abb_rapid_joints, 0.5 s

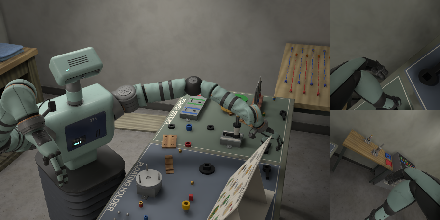R joints 120 63 -57 50 123 -123 57, 579 -328 1367, 0 0 -100, 100 0 0, 81, tips 13 -10 103, 18 89 104, 3 90 105. L joints 88 79 -102 55 97 -60 63, 574 634 976, -11 11 -99, -72 -70 0, 53, tips 13 -6 104, 20 -72 105, 5 -72 105. Torso joints 246. Base. Camera 1340 -587 1952, -68 55 -49, 65 76 -3
T_ROB_R: MoveAbsJ [119.9,62.7,-57.0,50.4,122.6,-123.2,56.7], vmax, fine, tool0;
T_ROB_R: g_MoveTo 80.6;
T_ROB_R: Set_thumb [12.7,-10.4,103.3];
T_ROB_R: Set_index [17.8,89.1,104.3];
T_ROB_R: Set_middle [3.4,89.7,105.3];
T_ROB_L: MoveAbsJ [88.3,79.0,-101.8,55.2,97.4,-59.6,63.3], vmax, fine, tool0;
T_ROB_L: g_MoveTo 52.9;
T_ROB_L: Set_thumb [12.7,-6.4,104.3];
T_ROB_L: Set_index [20.2,-71.8,105.1];
T_ROB_L: Set_middle [5.5,-72.0,105.2];
Set_torso [246.0];
Set_base [0.0,0.0,0.0];

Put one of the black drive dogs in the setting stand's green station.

T_ROB_R: MoveAbsJ [119.9,62.8,-57.0,50.6,122.7,-123.2,56.9], vmax, fine, tool0;
T_ROB_R: Set_thumb [12.6,-10.3,103.3];
T_ROB_R: Set_index [17.8,89.0,104.3];
T_ROB_R: Set_middle [3.4,89.6,105.3];
T_ROB_L: MoveAbsJ [87.4,83.5,-101.6,59.3,96.4,-58.2,62.9], vmax, fine, tool0;
T_ROB_L: g_MoveTo 53.2;
T_ROB_L: Set_thumb [12.7,-7.5,104.2];
T_ROB_L: Set_index [19.9,-72.4,105.0];
T_ROB_L: Set_middle [5.5,-72.1,105.1];
Set_base [0.1,0.0,0.0];
